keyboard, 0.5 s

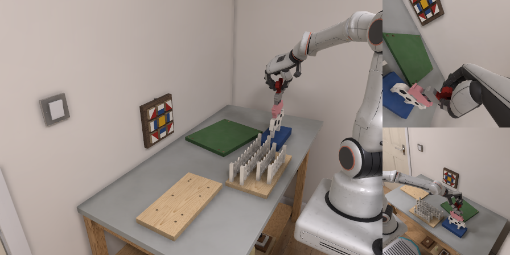R 404 407 1327, 28 83 47, -83 -4 56, 15, tips 22 50 175, 34 85 177, 9 86 177, -14 61 79, -32 60 72. Base. Camera 1453, -2 41 91, 100 4 0

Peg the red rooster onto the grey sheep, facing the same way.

> z24 thumb 0 -15 1 index 0 12 1 middle 0 11 1 ring 0 0 6 little 0 -1 3
